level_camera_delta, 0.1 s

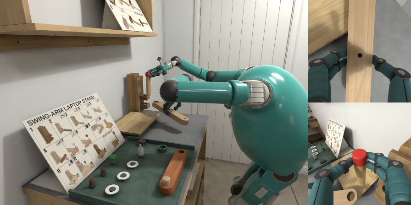R -39 211 1316, -80 34 -50, -52 1 85, 22, tips 0 -20 144, 12 20 146, -12 19 146. L 87 411 1170, -33 88 34, 81 8 58, 44, tips 0 31 145, 12 -30 146, -12 -30 146. Base. Camera 510, -1 29 96, 100 3 0

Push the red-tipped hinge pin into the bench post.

R491498535500500500485t500525488i500478490m500479491 L512505543502490502486t500470489i500524493m500524493 B500500500
